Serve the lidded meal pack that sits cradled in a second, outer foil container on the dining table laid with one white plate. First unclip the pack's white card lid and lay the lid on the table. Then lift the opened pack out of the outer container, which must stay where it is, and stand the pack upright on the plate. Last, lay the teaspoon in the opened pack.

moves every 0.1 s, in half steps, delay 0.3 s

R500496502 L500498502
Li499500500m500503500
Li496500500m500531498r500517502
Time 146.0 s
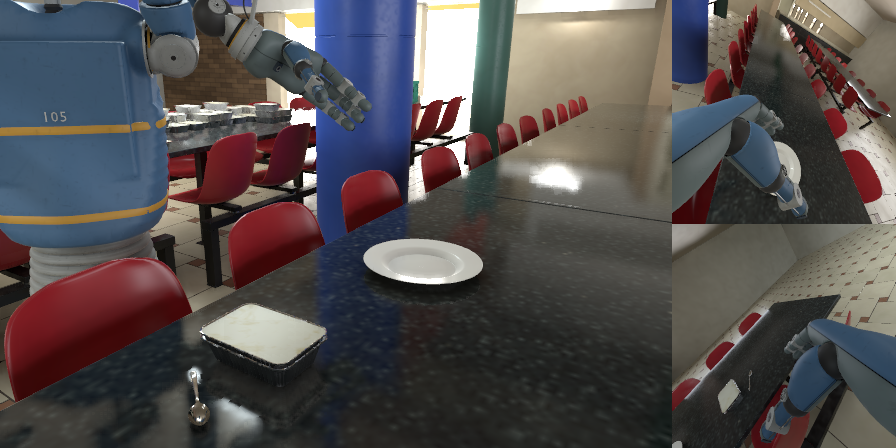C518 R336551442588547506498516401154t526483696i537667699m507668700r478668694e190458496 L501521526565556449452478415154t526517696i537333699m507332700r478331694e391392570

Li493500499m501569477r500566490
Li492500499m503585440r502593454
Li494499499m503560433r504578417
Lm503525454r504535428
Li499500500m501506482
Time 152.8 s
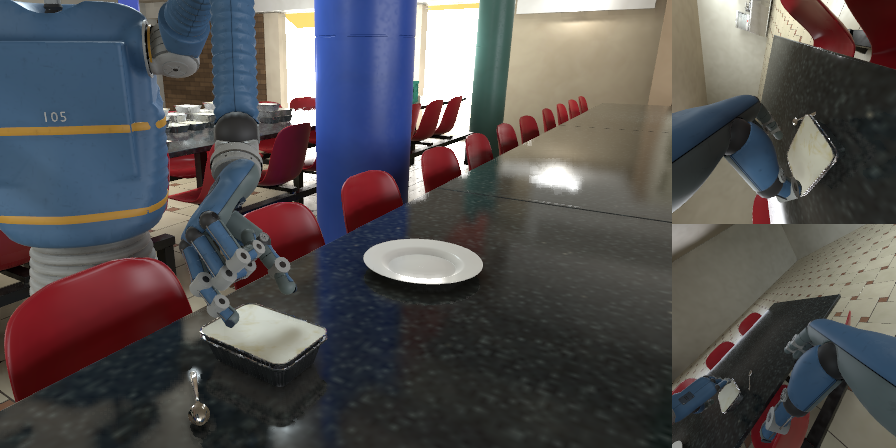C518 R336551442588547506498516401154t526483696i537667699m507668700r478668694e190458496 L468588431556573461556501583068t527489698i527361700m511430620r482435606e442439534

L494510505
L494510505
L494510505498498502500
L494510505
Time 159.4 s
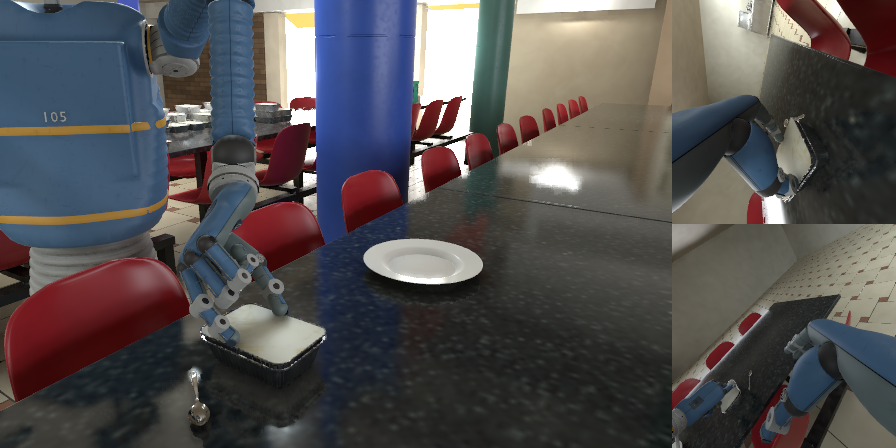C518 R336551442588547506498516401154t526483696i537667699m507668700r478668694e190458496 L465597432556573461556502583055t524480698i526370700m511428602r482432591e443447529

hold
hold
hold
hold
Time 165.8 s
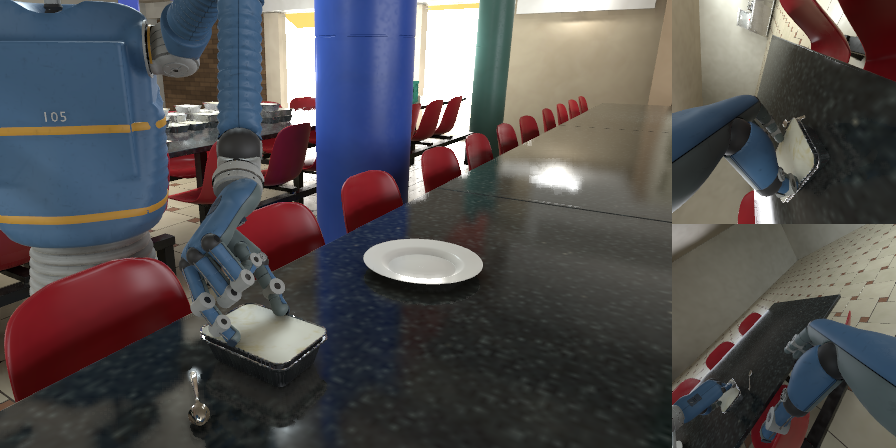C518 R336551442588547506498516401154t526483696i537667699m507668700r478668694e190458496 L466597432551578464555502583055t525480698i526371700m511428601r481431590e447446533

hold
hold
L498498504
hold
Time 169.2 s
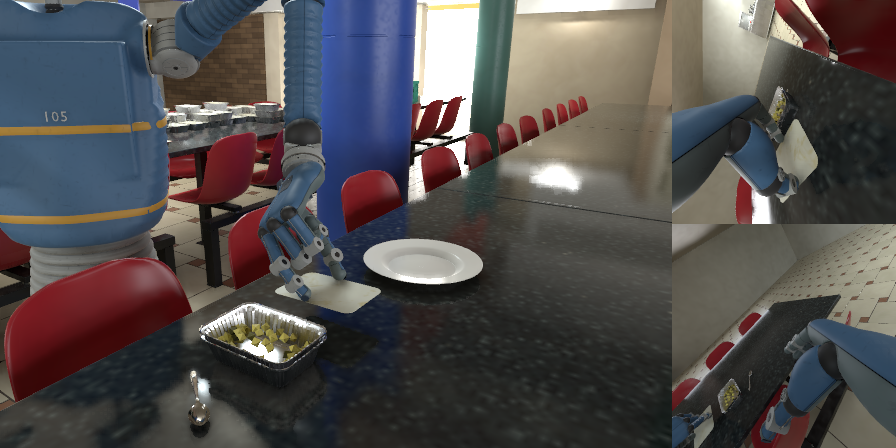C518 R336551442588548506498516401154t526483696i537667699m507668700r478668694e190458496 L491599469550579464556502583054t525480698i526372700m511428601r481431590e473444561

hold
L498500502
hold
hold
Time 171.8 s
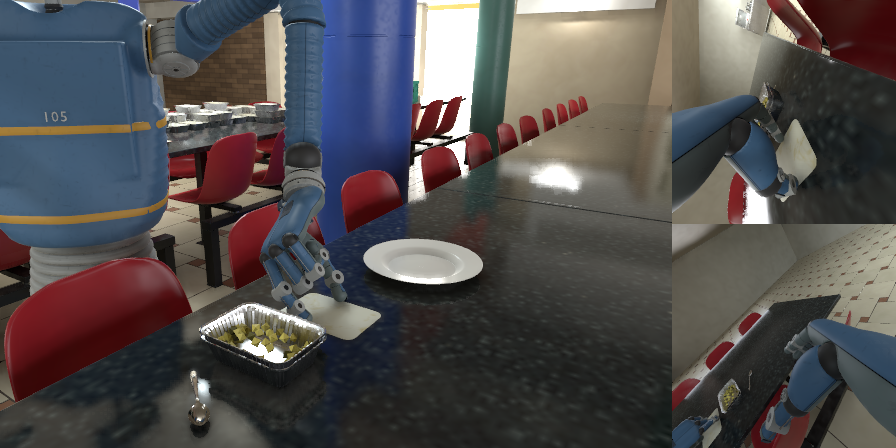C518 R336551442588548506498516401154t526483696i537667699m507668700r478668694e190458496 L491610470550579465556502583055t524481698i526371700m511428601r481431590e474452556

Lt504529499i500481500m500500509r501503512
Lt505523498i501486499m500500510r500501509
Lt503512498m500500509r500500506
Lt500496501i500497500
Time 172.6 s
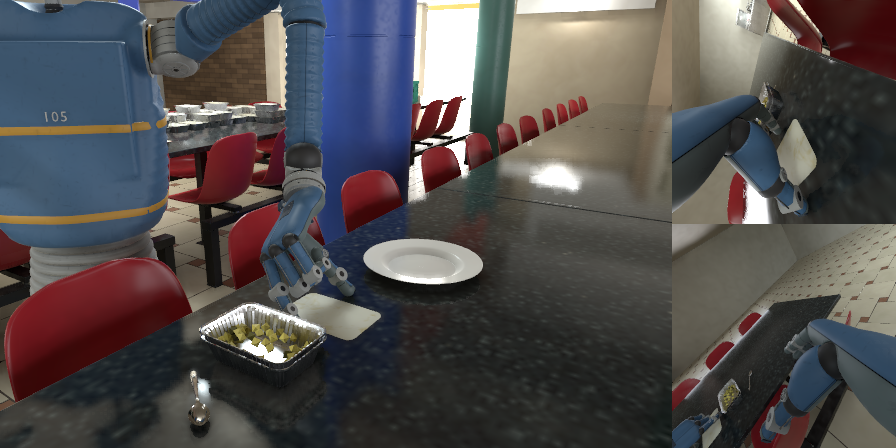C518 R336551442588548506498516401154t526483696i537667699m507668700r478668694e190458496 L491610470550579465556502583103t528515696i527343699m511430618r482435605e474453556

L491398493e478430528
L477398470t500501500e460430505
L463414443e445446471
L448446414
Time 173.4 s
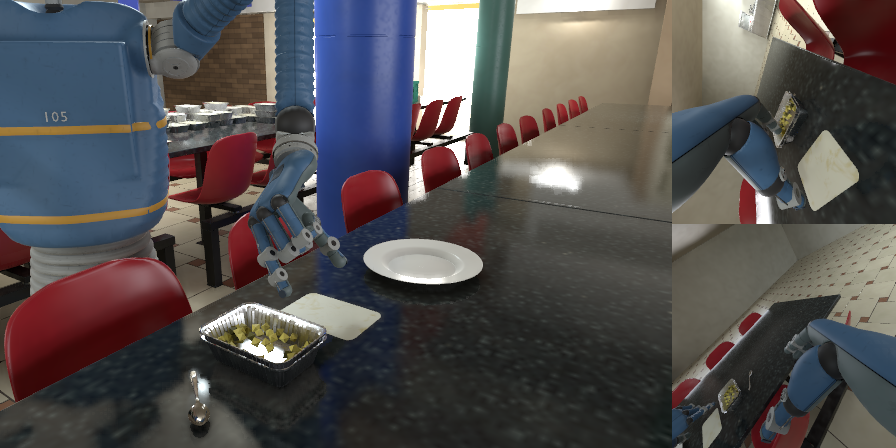C518 R336551443588547506498516401154t526483696i537667699m507668700r478668694e190458497 L486590462550579464556502583095t526507698i526343700m511430619r482435606e467437559

L435494403
L447496420
L459496439
L475498466
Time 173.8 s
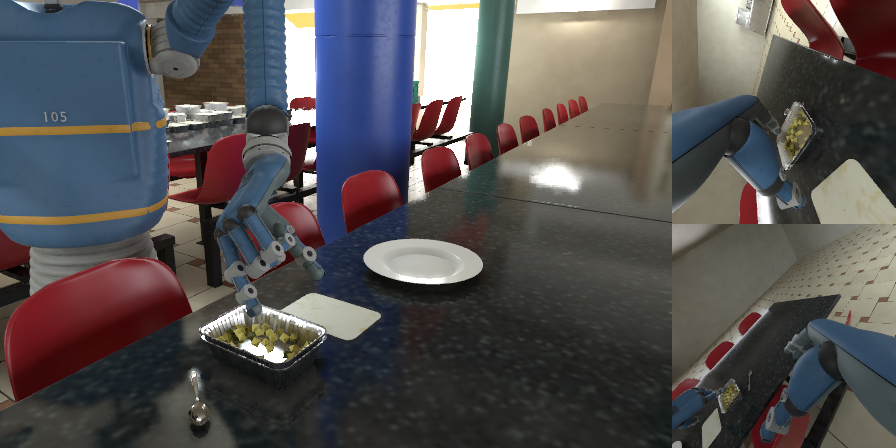C518 R336552442588548506498517401154t526483696i537667699m507668700r478668694e190458496 L475589444551579466555500583095t526507698i526343700m511430619r482435606e453437543

L487496485
hold
hold
hold
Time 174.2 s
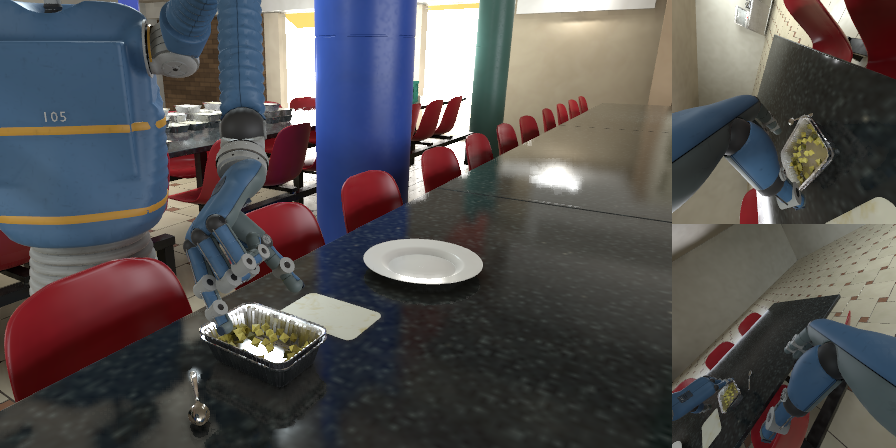C518 R336551442588548506498516401154t526483696i537667699m507668700r478668694e190458497 L467589432551579466555500583094t526507698i526343700m511430619r482435606e445439535

hold
hold
hold
L500496502500500498500
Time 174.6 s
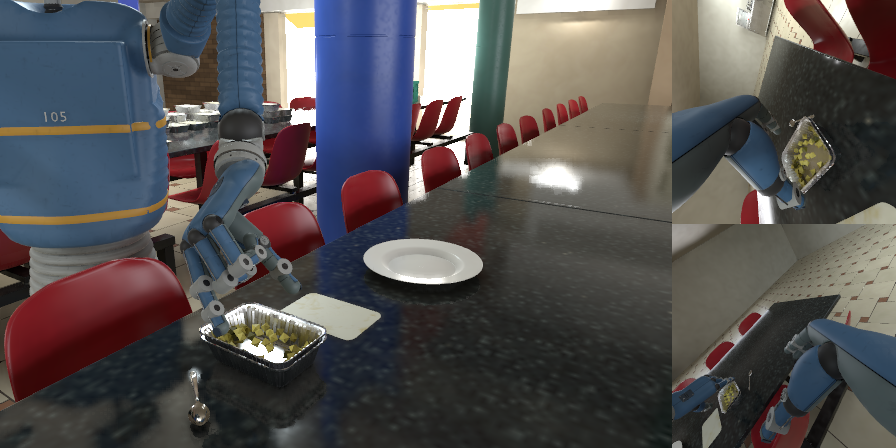C518 R336551442588548506498516401154t526483696i537667699m507668700r478668694e190458497 L467589431551578465555501583094t526507698i526343700m511430619r482435606e445440535

hold
hold
hold
hold
hold
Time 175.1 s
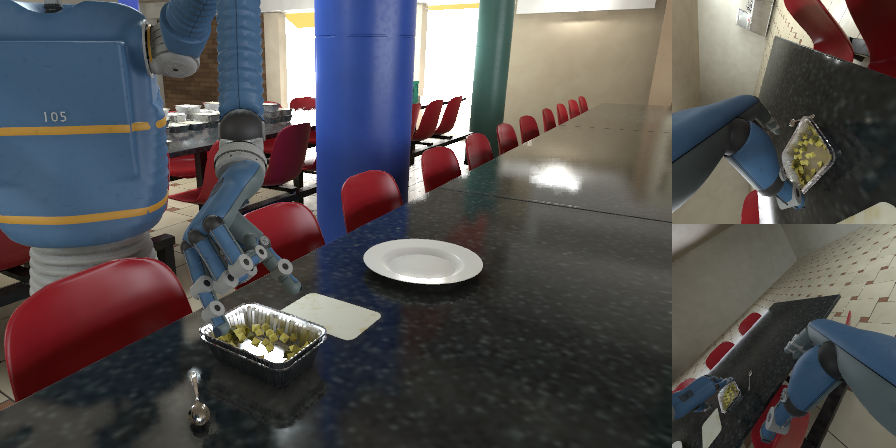C518 R336551442588547506498516401154t526483696i537667699m507668700r478668694e190458496 L467589431552578465556501583094t526507698i526343700m511430619r482435606e445440535

L500496502
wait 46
L502516498
L506534495
L507550493e505556469
L506550495e503556470
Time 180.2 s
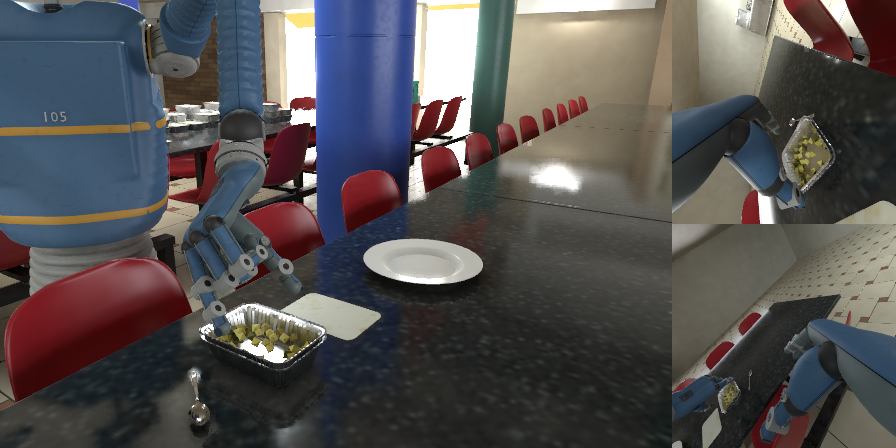C518 R336551442588547506498516401154t526483696i537667699m507668700r478668694e190458496 L467589431552578465556500583094t526507698i526343700m511430619r482435606e445440535

L502544498
L498538502
L496524502
hold
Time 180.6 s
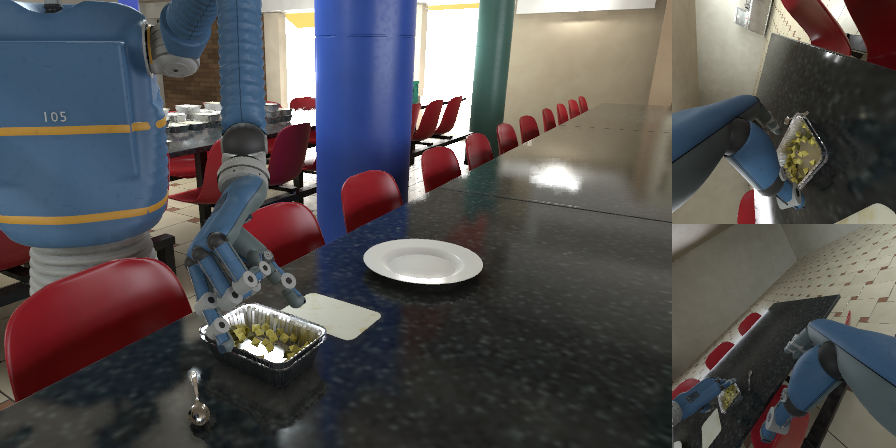C518 R336551442588548506498516401154t526483696i537667699m507668700r478668694e190458496 L469596430552578465555500583094t526507698i526343700m511430619r482435606e446446532

L498500502
hold
hold
hold
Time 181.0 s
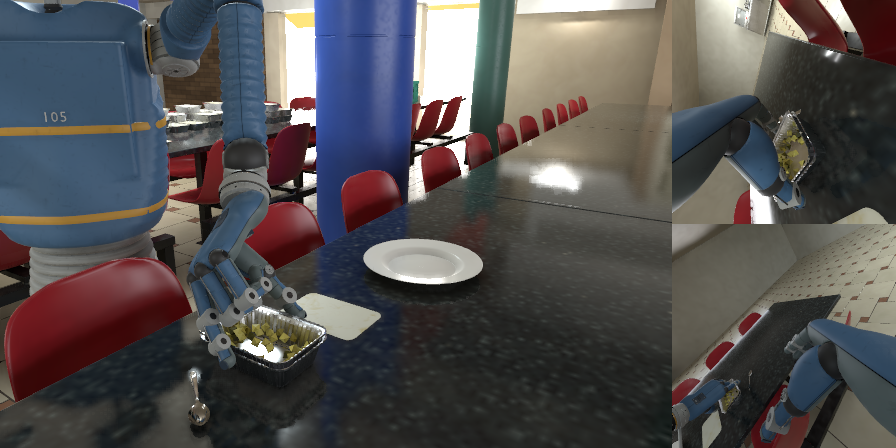C518 R336551442588548506498516401154t526483696i537667699m507668700r478668694e190458497 L469602430552578465555500583094t526507698i526343700m511430619r482435606e446450530

hold
L496496500
hold
hold
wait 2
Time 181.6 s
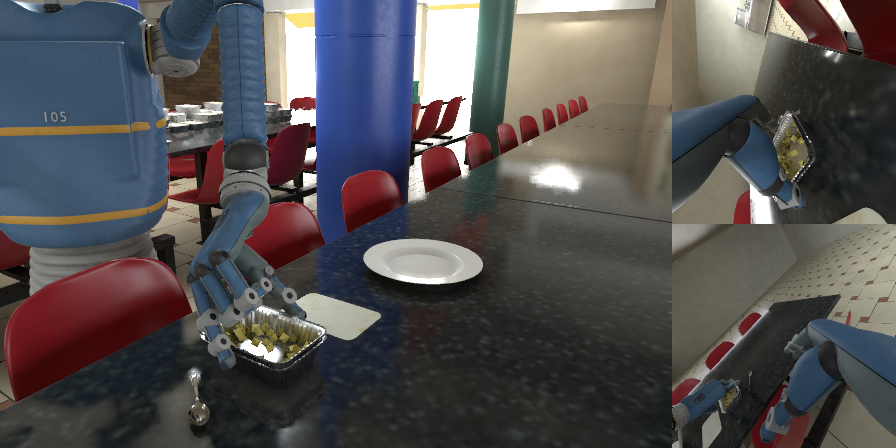C518 R336551442588547506498516401154t526483696i537667699m507668700r478668694e190458497 L469602430552578465556501583094t526507698i526343700m511430619r482435606e446450530

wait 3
Lt500497500i500503500
Lt500489500i500511500
Lt500489500i500511500
Lt500490500i500510500
Lt500501500i500499500
Lt500496501i500503501m500500498r500500498
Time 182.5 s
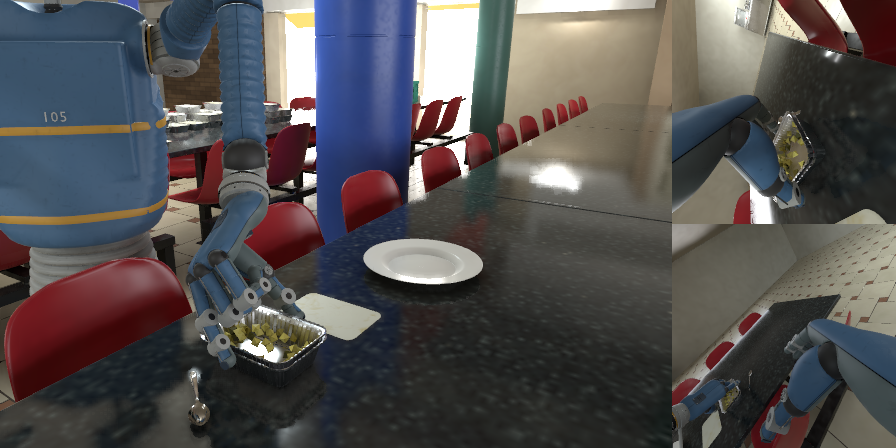C518 R336551442588547506498516401154t526483696i537667699m507668700r478668694e190458497 L468602430552578465556500583087t526503698i526348700m511430619r482435606e446450529

Lt500492501i501508501m500501495r500500495
Lt500490501i501510501m500501495
Lt501490501m500500495r500500495
L498498502t500490501i500509501m500500495r500500495
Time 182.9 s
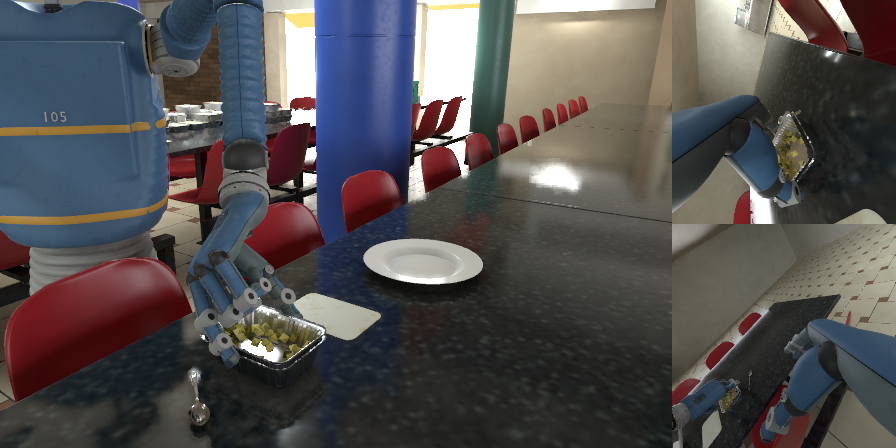C518 R336551442588548506498516401154t526483696i537667699m507668700r478668694e190458496 L469602430552578465556501583082t526499698i526352700m511430619r482435606e446450529

Lm500500495
Lm500500495r500499496
Lm500500495r500499496
Lm500500495r500499496
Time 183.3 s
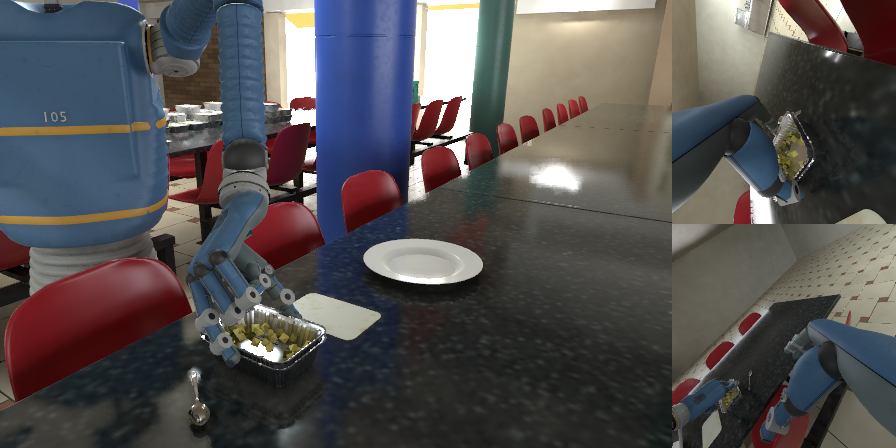C518 R336551442588547506498516401154t526483696i537667699m507668700r478668694e190458496 L469602430552578465555501583079t526497699i526354700m511430612r482435599e446450529

Lm500500495r500499496
hold
Lm500498498r500498498
hold
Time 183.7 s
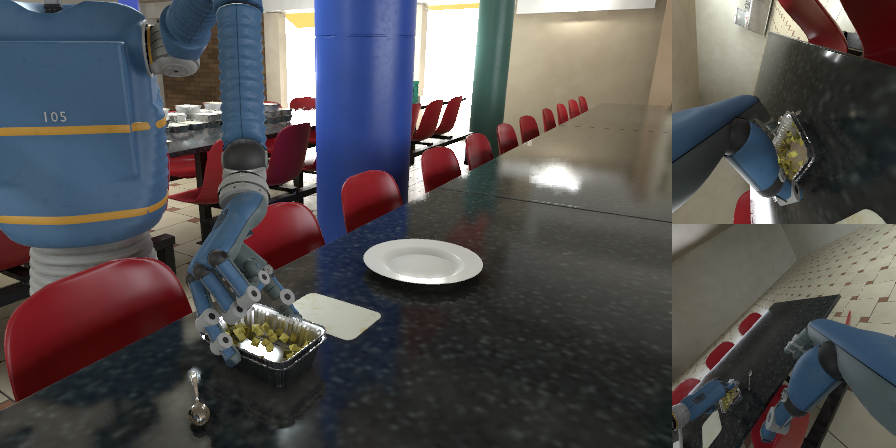C518 R336551442588547506498516401154t526483696i537667699m507668700r478668694e190458496 L468602430552578465555501583078t526497699i526355700m511430605r482434594e446450529

Lm500498499r499498499
L500496500505500506500
L502492500509500513500
L504490498512500521500
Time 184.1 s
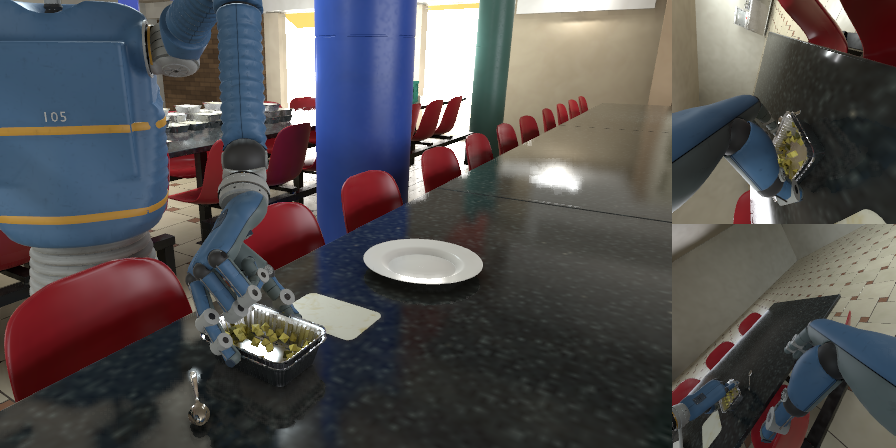C518 R336551442588547506498516401154t526483696i537667699m507668700r478668694e190458496 L468602430552578465555500583079t526497699i526355700m511429602r482432591e446450529

L504490500514500523500
L504490498514500525500
L504488500512500523500
L506486499
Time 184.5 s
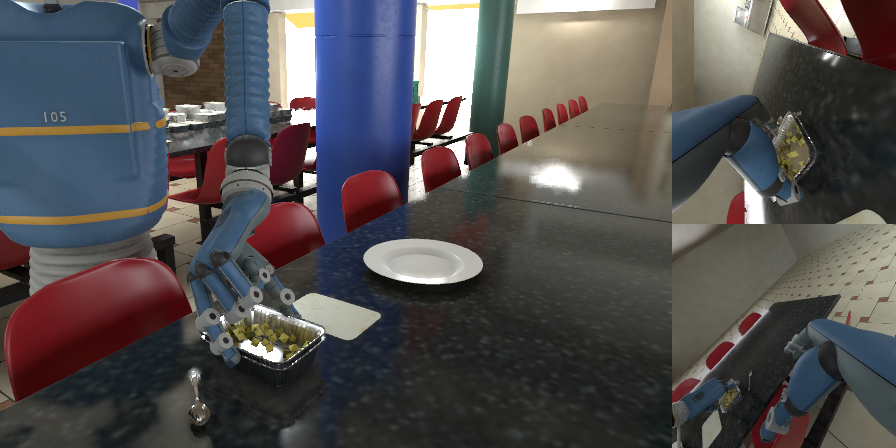C518 R336551442588547506498516401154t526483696i537667699m507668700r478668694e190458496 L468602430548582469555500583079t526497699i526355700m511428601r481431590e451451533

L504486502
L500484502498502504500
L496484502
hold
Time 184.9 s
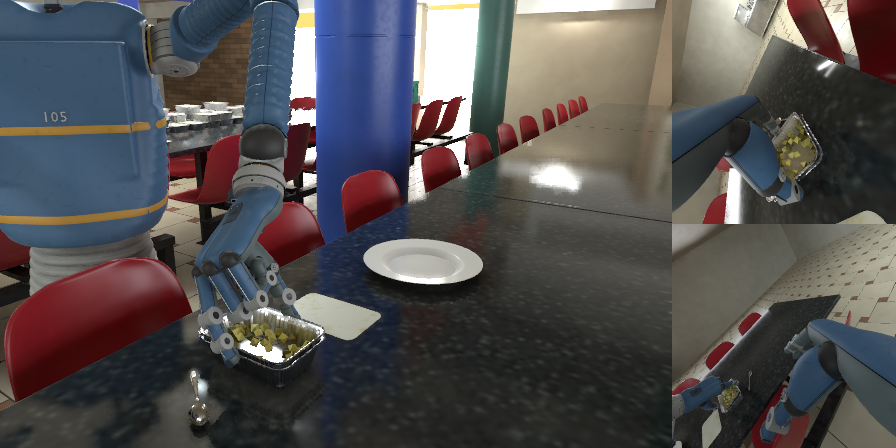C518 R336551442588548506498516401154t526483696i537667699m507668700r478668694e190458497 L469602430537590476555499583079t526496699i526355700m511428601r481431590e464456542

hold
hold
L496494500
hold
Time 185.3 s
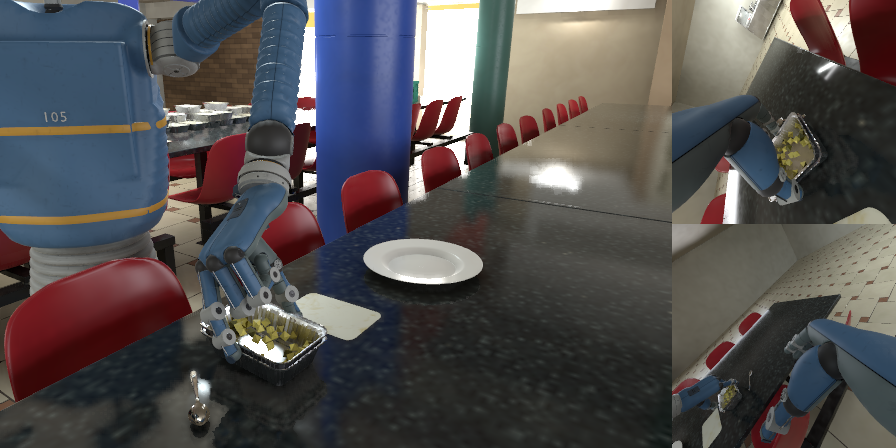C518 R336551442588548506498516401154t526483696i537667699m507668700r478668694e190458497 L469600430536590476556501583079t526496699i526355700m511428601r481431590e468457546

hold
hold
hold
L496494502
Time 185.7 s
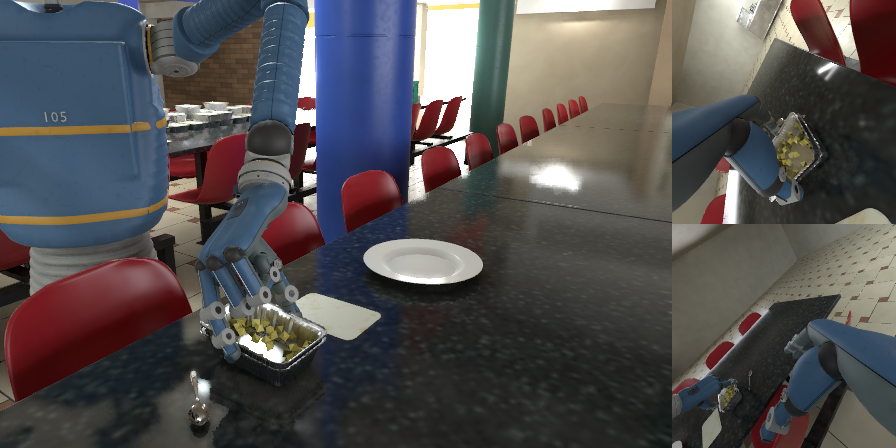C518 R336551442588548506498516401154t526483696i537667699m507668700r478668694e190458496 L469600429535590475556501583079t526496699i526355700m511428601r481431590e468457546

L494492503
hold
hold
hold
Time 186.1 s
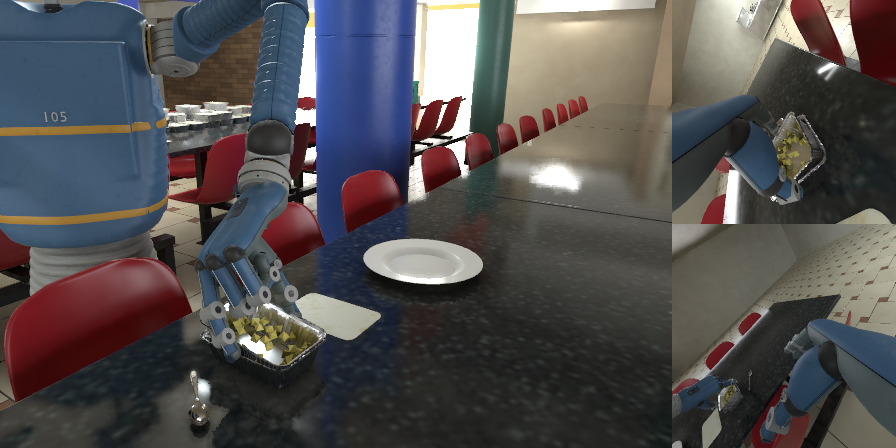C518 R336551442588548506498516401154t526483696i537667699m507668700r478668694e190458497 L469600429535590475556501583078t526495699i526356700m511428601r481431590e468457546

hold
hold
hold
hold
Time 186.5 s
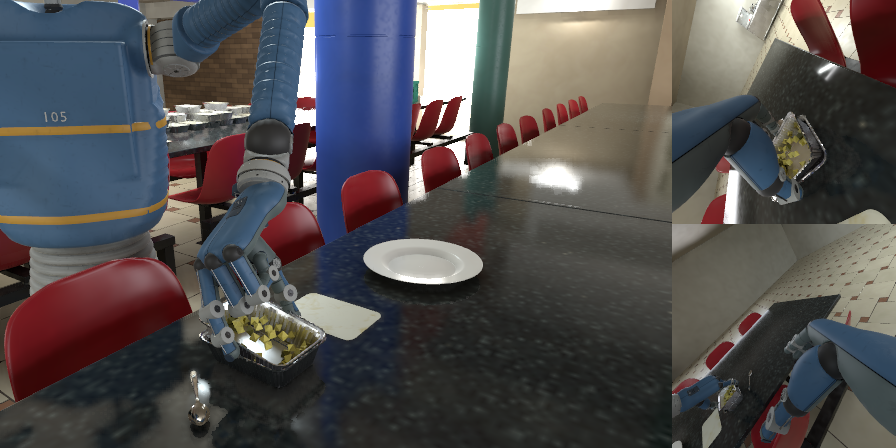C518 R336551442588548506498516401154t526483696i537667699m507668700r478668694e190458497 L469599429535590475556501583078t526495699i526356700m511428601r481431590e468457546

hold
hold
hold
hold
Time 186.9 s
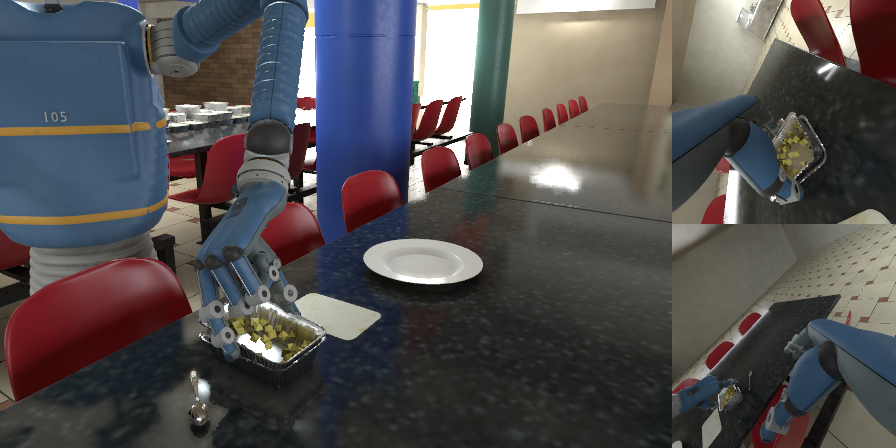C518 R336551442588548506498516401154t526483696i537667699m507668700r478668694e190458497 L469600429535590475556501583078t526495699i526356700m511428601r481431590e468457546

hold
hold
hold
hold
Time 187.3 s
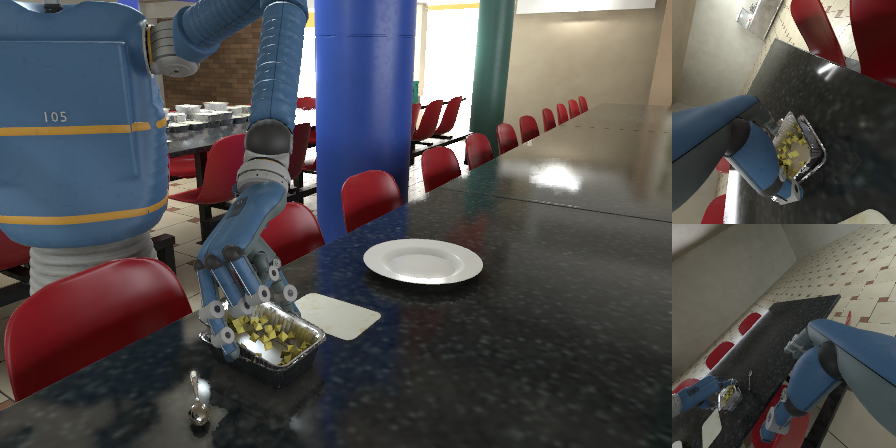C518 R336551442588548506498516401154t526483696i537667699m507668700r478668694e190458497 L469600429535590475556501583078t526495699i526356700m511428601r481431590e468457546

hold
hold
hold
hold
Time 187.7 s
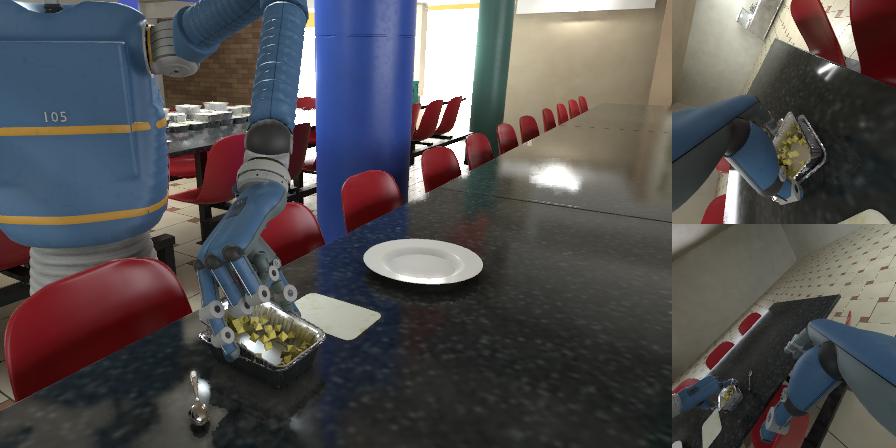C518 R336551442588548506498516401154t526483696i537667699m507668700r478668694e190458497 L469600429535590475556501583078t526495699i526356700m511428601r481431590e468457546

hold
hold
hold
hold
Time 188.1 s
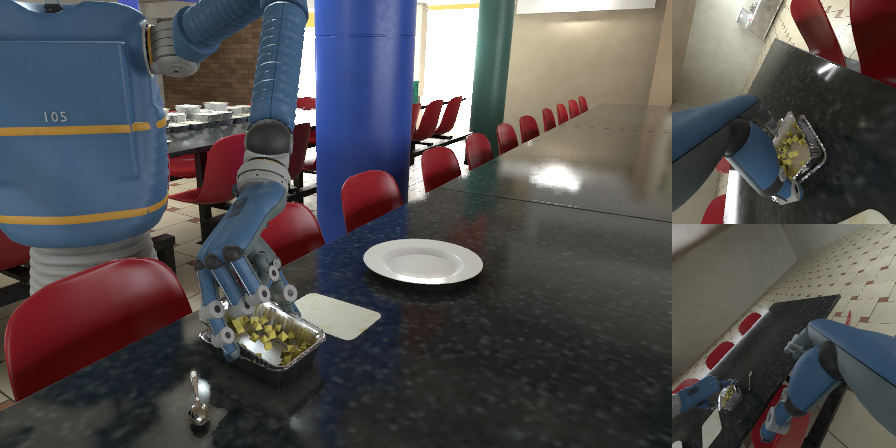C518 R336551442588548506498516401154t526483696i537667699m507668700r478668694e190458497 L469600429535590475556501583078t526495699i526356700m511428601r481431590e468457546

hold
hold
hold
hold
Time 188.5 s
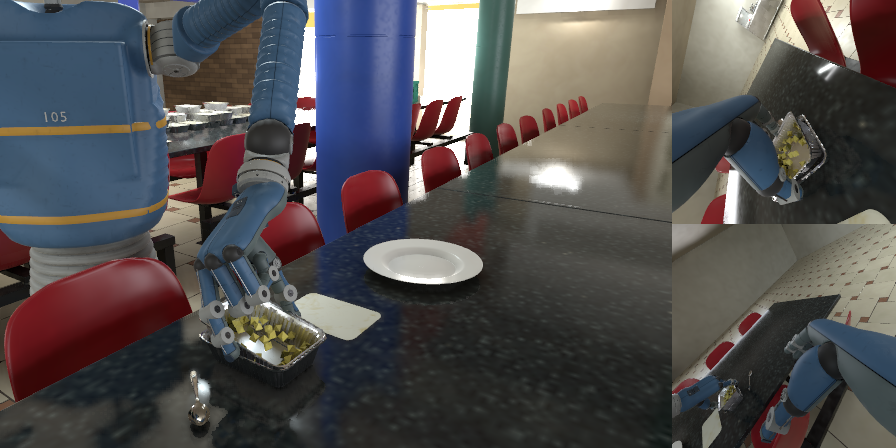C518 R336551442588548506498516401154t526483696i537667699m507668700r478668694e190458497 L469600429535590475556501583078t526495699i526356700m511428601r481431590e468457546

hold
hold
hold
hold
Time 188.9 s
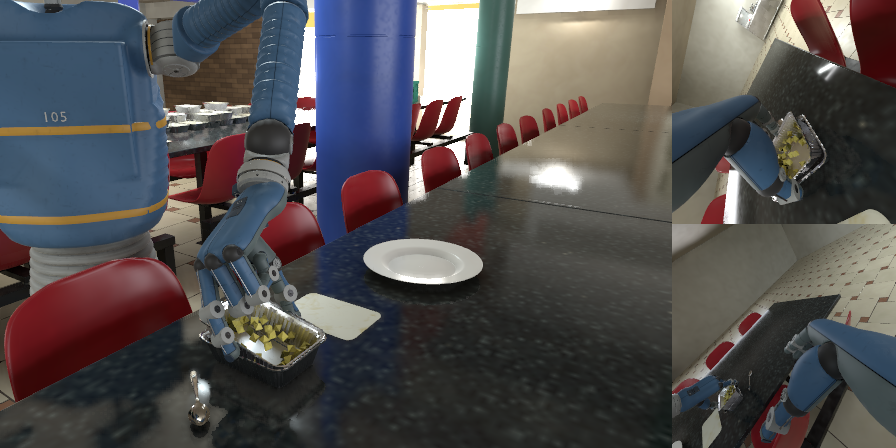C518 R336551442588548506498516401154t526483696i537667699m507668700r478668694e190458497 L469600430535590475556501583078t526495699i526356700m511428601r481431590e468457546

hold
hold
hold
hold
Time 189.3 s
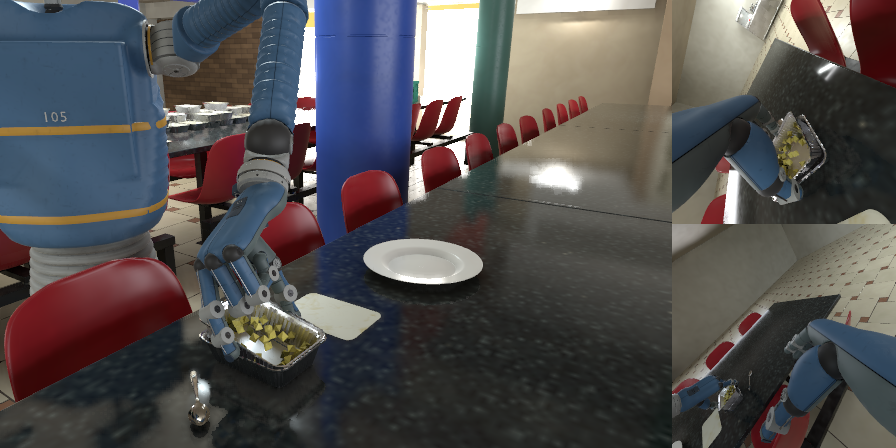C518 R336551442588548506498516401154t526483696i537667699m507668700r478668694e190458497 L469600429535590475556501583078t526495699i526356700m511428601r481431590e468457546

hold
hold
hold
hold
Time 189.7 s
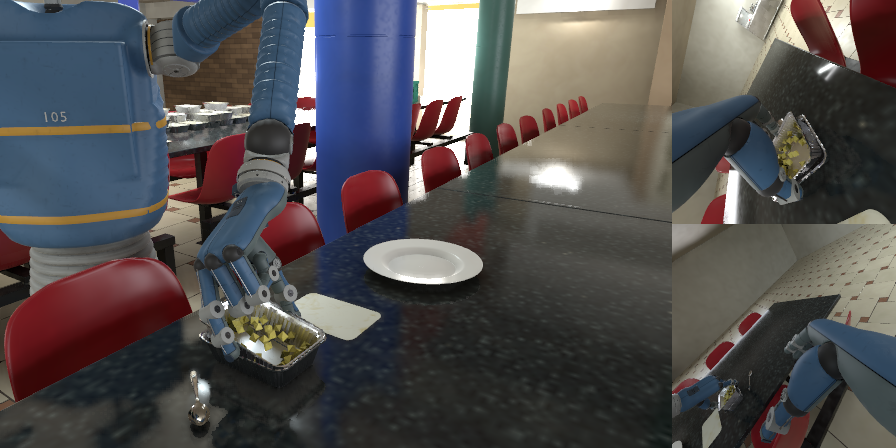C518 R336551442588548506498516401154t526483696i537667699m507668700r478668694e190458497 L469600429535590475556501583078t526495699i526356700m511428601r481431590e468457546

hold
hold
hold
hold
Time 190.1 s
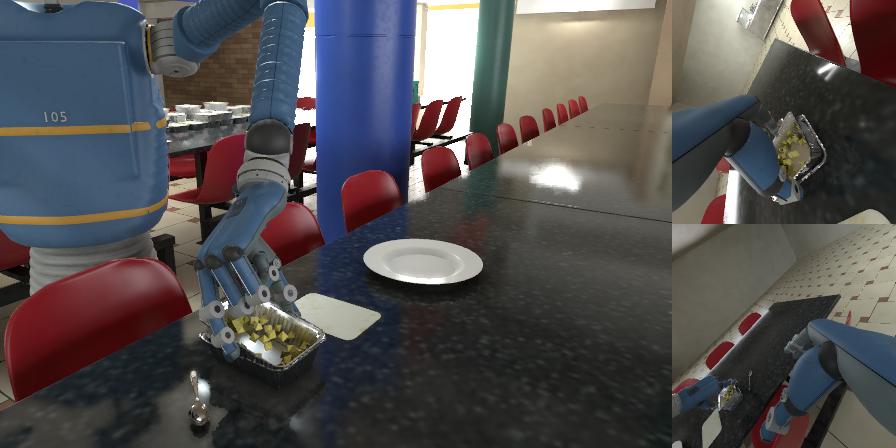C518 R336551442588548506498516401154t526483696i537667699m507668700r478668694e190458497 L469600429535590475556501583078t526495699i526356700m511428601r481431590e468457546

hold
hold
hold
hold
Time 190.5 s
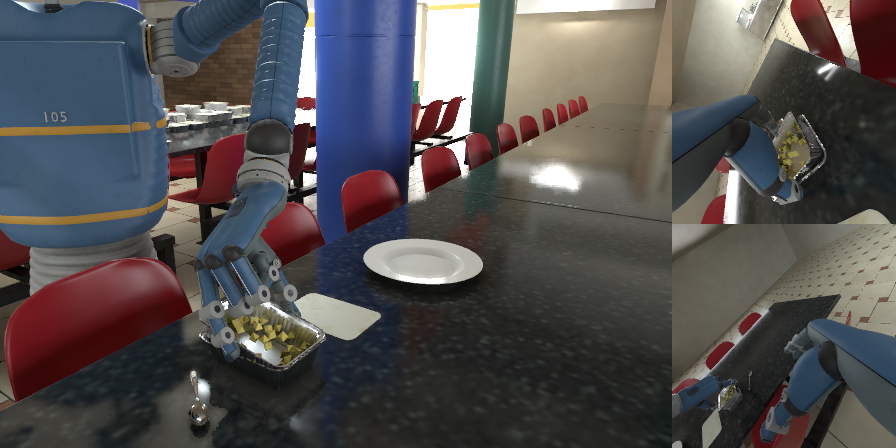C518 R336551442588548506498516401154t526483696i537667699m507668700r478668694e190458497 L469600429535590475556501583078t526495699i526356700m511428601r481431590e468457546

hold
hold
hold
hold
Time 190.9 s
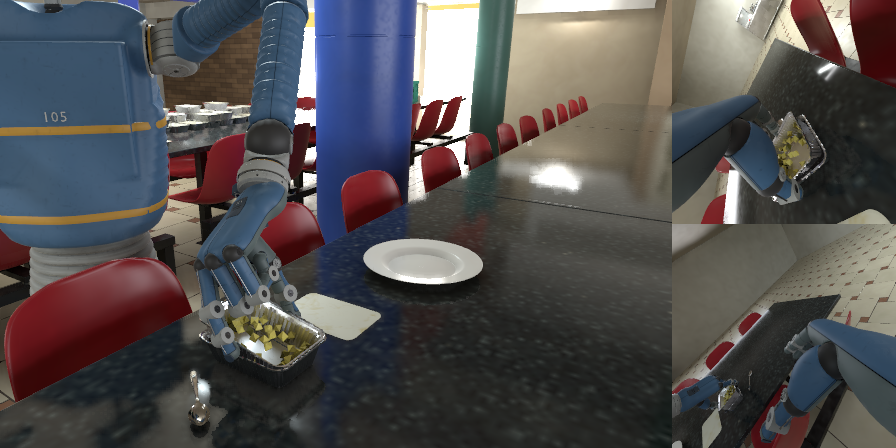C518 R336551442588548506498516401154t526483696i537667699m507668700r478668694e190458497 L469600429535590475556501583078t526495699i526356700m511428601r481431590e468457546

hold
hold
hold
hold
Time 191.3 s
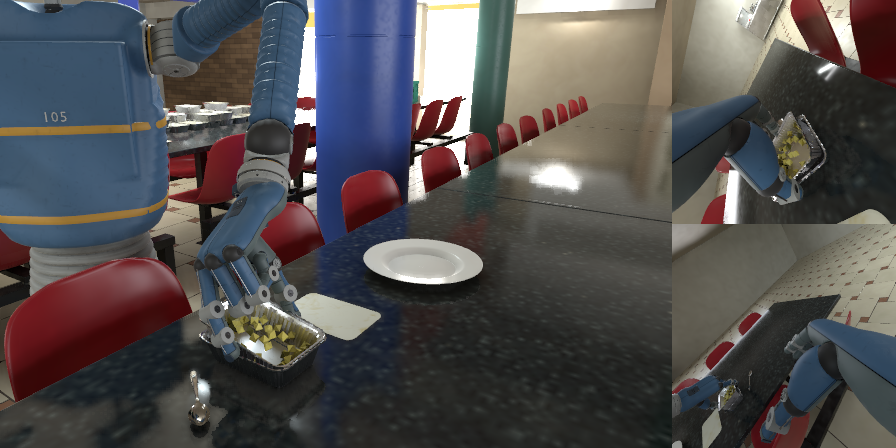C518 R336551442588548506498516401154t526483696i537667699m507668700r478668694e190458497 L469600429535590475556501583078t526495699i526356700m511428601r481431590e468457546

hold
hold
hold
hold
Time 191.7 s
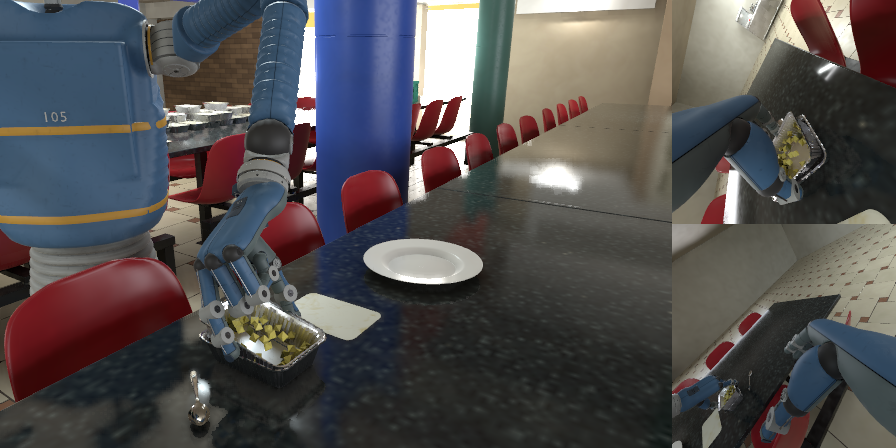C518 R336551442588548506498516401154t526483696i537667699m507668700r478668694e190458497 L469600429535590475556501583078t526495699i526356700m511428601r481431590e468457546

hold
hold
hold
hold
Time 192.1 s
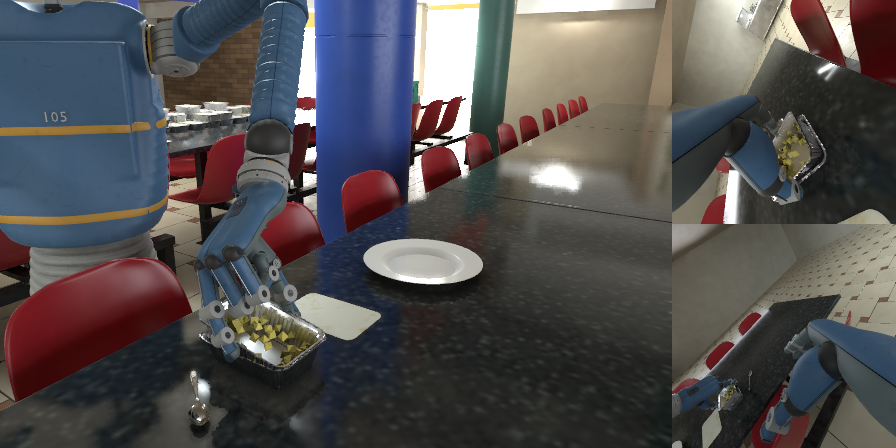C518 R336551442588548506498516401154t526483696i537667699m507668700r478668694e190458497 L469600429535590475556501583078t526495699i526356700m511428601r481431590e468457546

hold
hold
hold
hold
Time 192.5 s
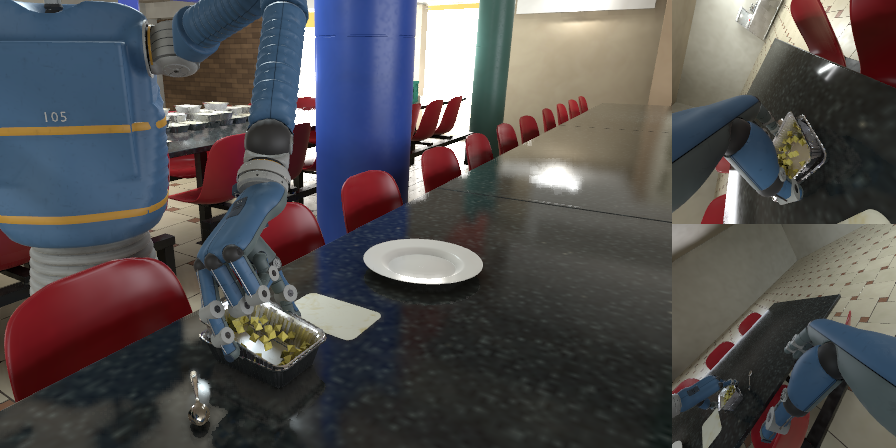C518 R336551442588548506498516401154t526483696i537667699m507668700r478668694e190458497 L469600429535590475556501583078t526495699i526356700m511428601r481431590e468457546

hold
hold
hold
hold
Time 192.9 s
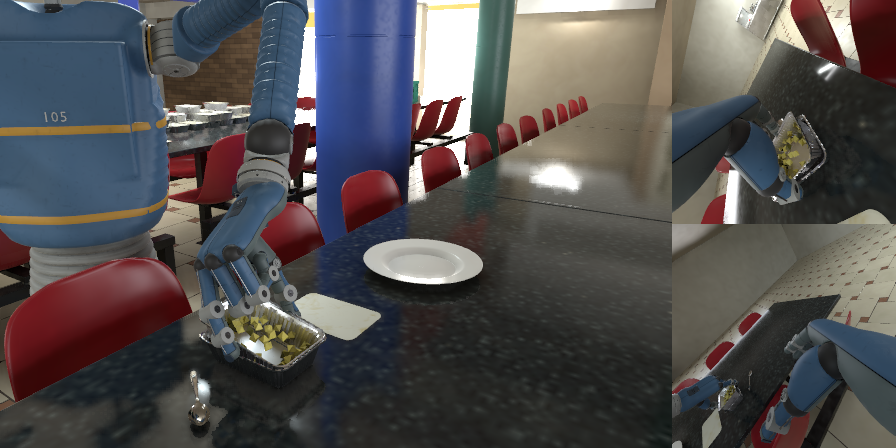C518 R336551442588548506498516401154t526483696i537667699m507668700r478668694e190458497 L469600429535590475556501583078t526495699i526356700m511428601r481431590e468457546

hold
hold
hold
hold
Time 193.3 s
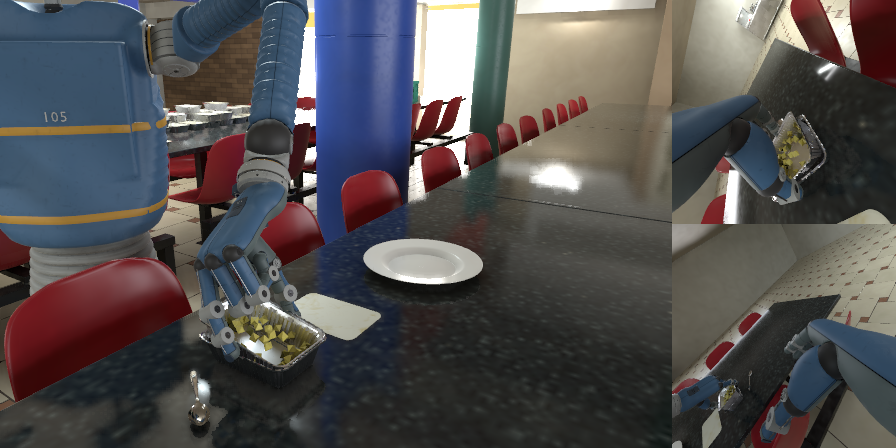C518 R336551442588548506498516401154t526483696i537667699m507668700r478668694e190458497 L469600429535590475556501583078t526495699i526356700m511428601r481431590e468457546

hold
hold
hold
hold
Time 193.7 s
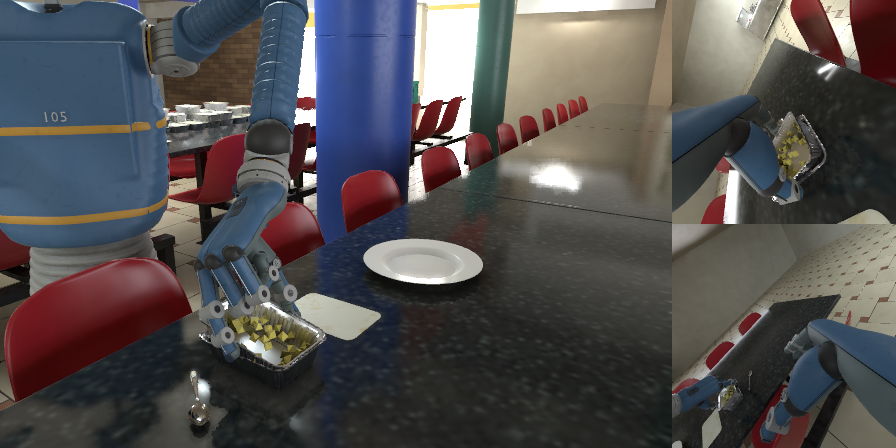C518 R336551442588548506498516401154t526483696i537667699m507668700r478668694e190458497 L469600429535590475556501583078t526495699i526356700m511428601r481431590e468457546

hold
hold
hold
hold
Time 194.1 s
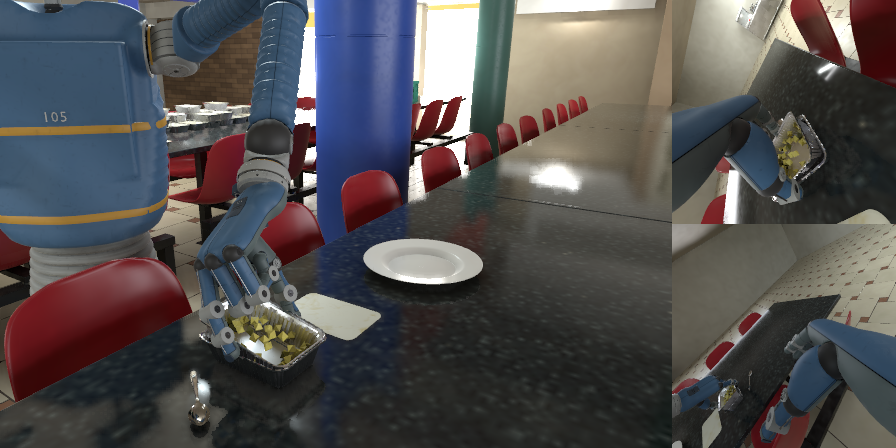C518 R336551442588548506498516401154t526483696i537667699m507668700r478668694e190458497 L469600429535590475556501583078t526495699i526356700m511428601r481431590e468457546

hold
hold
hold
hold
